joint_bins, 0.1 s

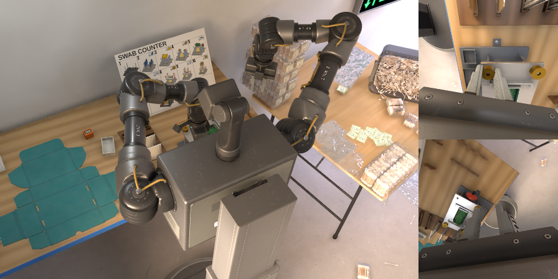R joints 139 53 -127 127 -77 25 22, 410 -370 312, 0 0 -100, -70 -71 0, 29. L joints 99 -18 -109 89 -69 8 95, 403 -109 127, 0 0 -100, 98 -22 0, 22. Torso joints 743. Base. Camera -602 486 1557, 54 -35 -77, -49 -87 5

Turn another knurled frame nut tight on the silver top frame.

128 128 128 128 128 128 128 67 132 127 123 129 135 131 87 0 128 128 128 128
